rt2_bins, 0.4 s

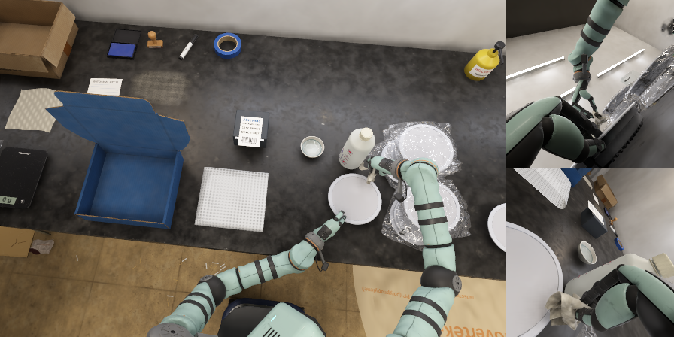R 650 -285 96, 15 -5 -99, 55 83 4, 0, tips 13 31 104, 18 42 105, 3 44 105. L 496 -197 36, 65 -51 -56, -45 34 -83, 2, tips 14 -30 104, 18 -44 106, 4 -46 104. Base. Camera 189 60 1185, 36 4 -93, 11 -99 0

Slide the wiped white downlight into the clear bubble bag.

0 136 113 130 113 116 133 255 128 128 128 128 128 128 128 128 128 128 128 128 128 128 128 255 128 128 128 128 128 128 128 128 128 128 128 128
